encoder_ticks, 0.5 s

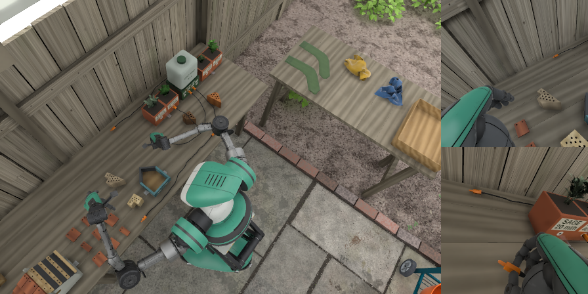R joints 108 36 -90 101 -128 83 -77, 632 -83 41, 12 21 -97, 86 -51 -1, 0, tips 18 36 106, 19 58 108, 6 43 64, -10 41 57, -22 41 51. L joints 112 75 -47 102 95 -99 33, 490 336 307, -1 -23 -97, -100 1 1, 96, tips 15 12 123, 21 -106 124, 4 -106 125, -13 -107 122, -28 -104 102. Torso joints 124. Base. Camera -62 334 1678, 20 -37 -91, -78 -62 8
3273,2456,1021,3197,596,2988,1175,0,18,36,106,19,58,108,6,43,64,-10,41,57,-22,41,51,3322,2901,1515,3212,3125,926,2427,96,15,12,123,21,-106,124,4,-106,125,-13,-107,122,-28,-104,102,124,0,0,2048

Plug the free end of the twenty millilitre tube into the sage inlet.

3288,2461,1040,3186,633,3040,1203,0,22,62,86,25,31,86,6,44,63,-11,43,55,-22,42,51,3322,2901,1515,3212,3125,926,2428,96,15,12,123,21,-106,124,4,-106,125,-13,-107,122,-28,-104,102,124,0,0,2048
